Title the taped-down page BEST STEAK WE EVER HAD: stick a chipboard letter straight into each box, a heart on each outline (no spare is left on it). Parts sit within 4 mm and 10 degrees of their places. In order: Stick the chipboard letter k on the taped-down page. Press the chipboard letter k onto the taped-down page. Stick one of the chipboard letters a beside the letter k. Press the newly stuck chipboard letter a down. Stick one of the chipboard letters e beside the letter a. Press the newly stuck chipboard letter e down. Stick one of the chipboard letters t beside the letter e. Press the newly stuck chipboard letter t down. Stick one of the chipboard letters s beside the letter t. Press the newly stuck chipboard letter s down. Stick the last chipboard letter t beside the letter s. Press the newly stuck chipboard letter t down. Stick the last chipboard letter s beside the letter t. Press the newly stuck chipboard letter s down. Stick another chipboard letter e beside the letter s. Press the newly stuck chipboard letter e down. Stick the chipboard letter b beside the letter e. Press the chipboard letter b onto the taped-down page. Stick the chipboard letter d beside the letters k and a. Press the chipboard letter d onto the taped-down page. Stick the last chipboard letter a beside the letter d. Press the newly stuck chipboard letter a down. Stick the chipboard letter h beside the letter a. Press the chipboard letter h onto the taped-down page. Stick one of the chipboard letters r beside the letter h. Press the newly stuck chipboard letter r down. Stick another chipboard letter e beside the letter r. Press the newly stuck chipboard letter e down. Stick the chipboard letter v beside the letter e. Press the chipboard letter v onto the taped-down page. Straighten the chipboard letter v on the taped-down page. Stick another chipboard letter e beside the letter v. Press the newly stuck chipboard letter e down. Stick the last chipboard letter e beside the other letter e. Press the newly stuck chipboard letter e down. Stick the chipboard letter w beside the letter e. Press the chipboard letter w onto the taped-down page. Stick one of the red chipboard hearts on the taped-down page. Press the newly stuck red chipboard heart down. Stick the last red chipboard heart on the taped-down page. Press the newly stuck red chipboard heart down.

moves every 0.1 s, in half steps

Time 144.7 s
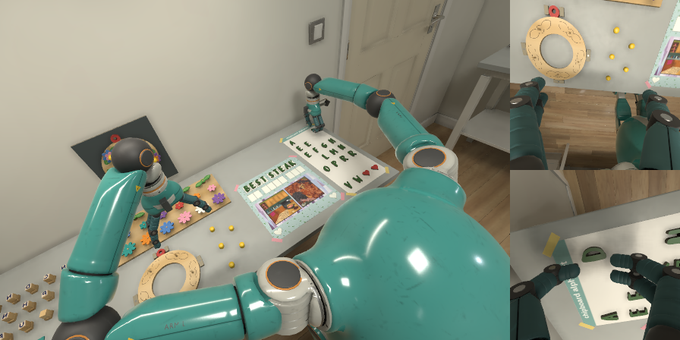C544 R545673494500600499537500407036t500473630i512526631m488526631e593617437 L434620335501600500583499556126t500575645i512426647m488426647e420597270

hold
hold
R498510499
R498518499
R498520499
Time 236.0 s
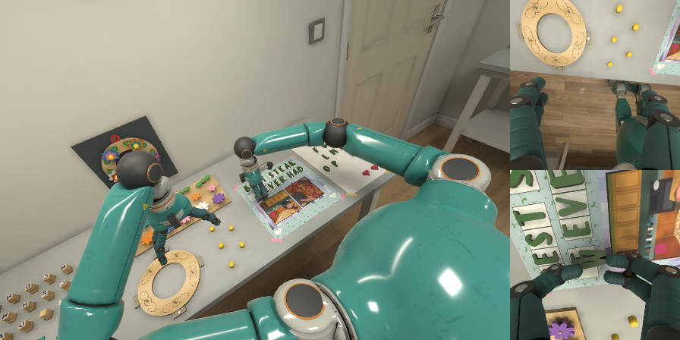C544 R472673397501600499544499410026t500476629i512521631m488518630e546619405 L441620324500600500583500556126t500575645i512426647m488426647e428596259

R451512497
R473506501
R491502500
R500500500502500501500
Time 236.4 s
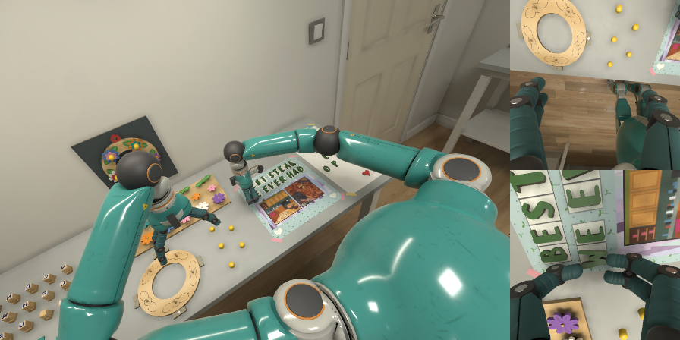C544 R466674397501600499544499410026t500476629i512521631m488518630e540619399 L441620324501600500583499556126t500575645i512426647m488426647e428596259

hold
hold
R499506502
R499512502
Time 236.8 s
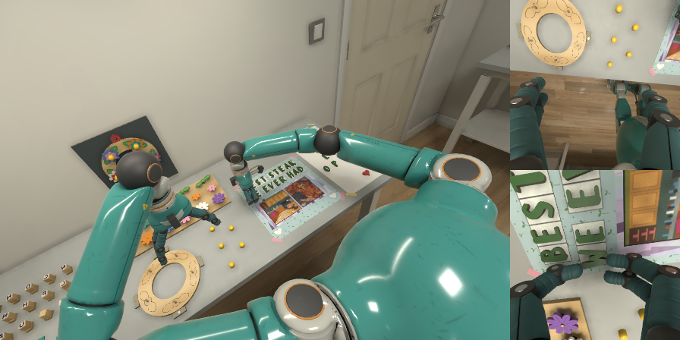C544 R466675397500600500544500410026t500476629i512521631m488518630e540619399 L441620324501600500583499556126t500575645i512426647m488426647e428596259

R500514500
R501512498
R501508498
R500504500t500502500i500496499
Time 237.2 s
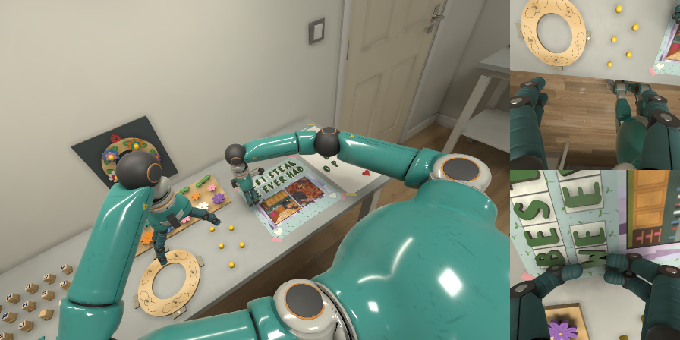C544 R466677397500600500544500410026t500476629i512521631m488518630e540621399 L441620324501600500583499556126t500575645i512426647m488426647e428596259

Rt500501500i500499500
Rt500499500i500501500m500501500
Rt500497500i500502500m500503500
R500500500t500496500i500503500
Rt500498500i500503500m500503500
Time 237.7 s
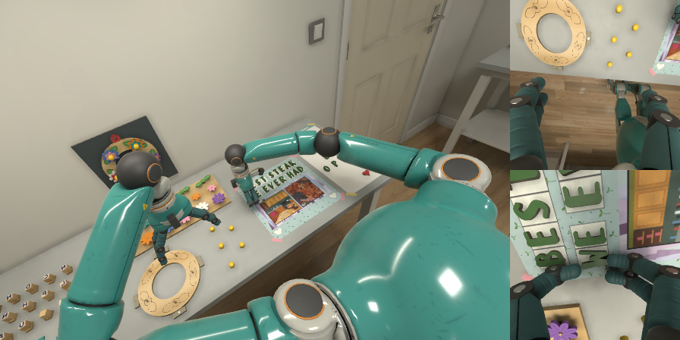C544 R466677397500600500544500410030t500474630i512523631m488520630e540621399 L441620324501600500583499556126t500575645i512426647m488426647e428596259

Rt500501500m500504500
Rt500501500i500501499
R500498500t500501500i500500499
R500494500
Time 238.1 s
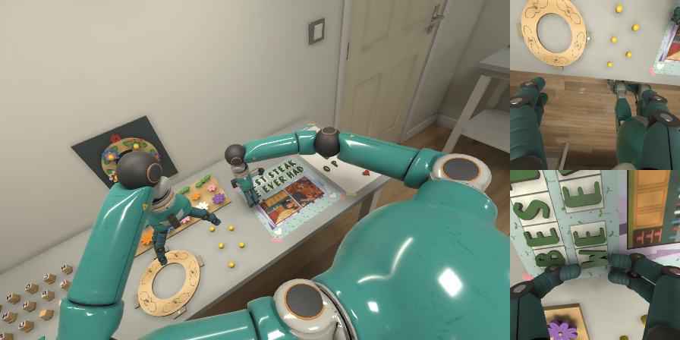C544 R466677397500600500544500410033t500474629i512524631m488524630e540621399 L441620324501600500583499556126t500575645i512426647m488426647e428596259

R503490499m500500501
R512492492
R523498484
R523502484
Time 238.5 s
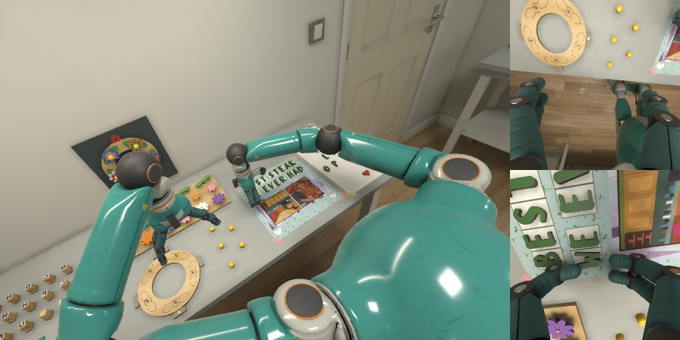C544 R468676395500600500544500410032t500474629i512524631m488524631e543620402 L441620324501600500583499556126t500575645i512426647m488426647e428596259

R516504490
R507510494
R501514498
R500510500
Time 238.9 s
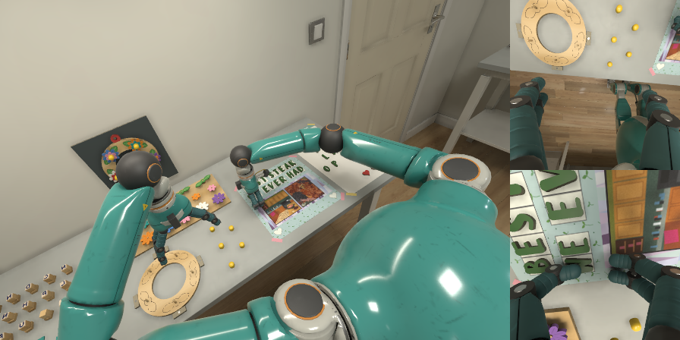C544 R470677394500600500544500410032t500475629i512524631m488524631e544621403 L441620324501600500583499556126t500575645i512426647m488426647e428596259

R501510498
hold
Rt500500502
R501506498
R501496498
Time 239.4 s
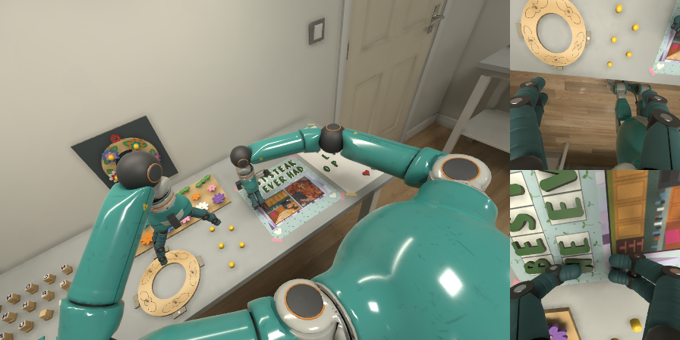C544 R470677394500600501544500410032t500475629i512524631m488524631e544621403 L441620324501600500583499556126t500575645i512426647m488426647e428596259

R503486499t500499502
R514480502500496500500
R532480506500494500500t500503500i500497500m500497500
R556482512500488500500t500503498i500498499m500498499
